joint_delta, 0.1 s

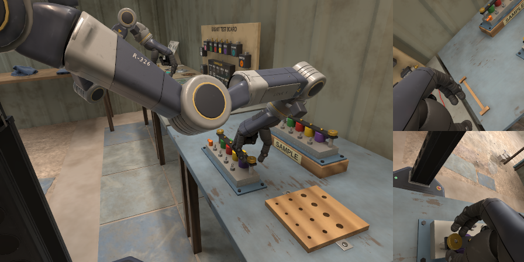R joints 4 59 -32 30 54 -113 -133, 502 -122 85, 1 0 -100, -86 51 0, 29, tips 15 25 124, 24 68 125, 6 69 125, -10 40 66, -22 39 60. L joints 80 40 -48 120 -126 103 173, 375 345 253, 0 0 -100, -98 17 0, 32, tips 15 -23 124, 23 -71 126, 6 -70 125, -10 -41 66, -21 -39 59. Torso joints 635. Base. Camera 192 -609 425, 28 87 -41, 94 -32 -5

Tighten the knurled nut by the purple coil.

R500499500501500500501491t500504500i500495500m500495500r500500500l501500500 L500500500500500500500499t500500500i500499500m500499500r500500500l500500500 B500500500
